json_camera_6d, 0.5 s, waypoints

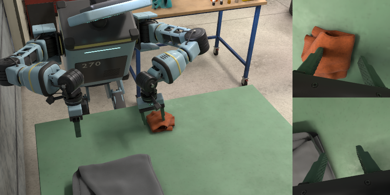R -262 119 1415, 2 86 51, -24 -49 84, 61. L 34 99 1646, 16 79 60, -97 23 -4, 73. Base. Camera 1091, 0 -81 -59
{"right": {"position": [-0.262, 0.119, 1.415], "rotation": [-0.971, 0.141, -0.194, -0.238, -0.493, 0.837], "gripper": 0.061}, "left": {"position": [0.034, 0.099, 1.646], "rotation": [0.168, 0.574, -0.801, -0.973, 0.228, -0.040], "gripper": 0.073}, "base": [0.000, 0.000, 0.000]}

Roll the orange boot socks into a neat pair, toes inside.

{"right": {"position": [-0.262, 0.119, 1.415], "rotation": [-0.971, 0.141, -0.194, -0.238, -0.493, 0.837], "gripper": 0.061}, "left": {"position": [0.034, 0.116, 1.657], "rotation": [0.166, 0.573, -0.803, -0.973, 0.226, -0.040], "gripper": 0.073}, "base": [0.000, 0.000, 0.000]}
